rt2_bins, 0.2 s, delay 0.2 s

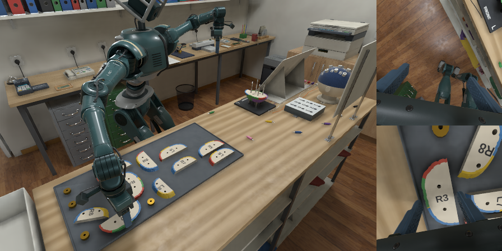R 303 -753 35, -1 -1 -100, -87 50 0, 66. L 368 331 284, 0 0 -100, 19 -98 0, 110. Base. Camera 638 -1068 642, -27 79 -56, 95 31 -2

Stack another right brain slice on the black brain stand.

0 128 128 128 128 128 128 103 128 128 128 128 128 128 0 128 128 128
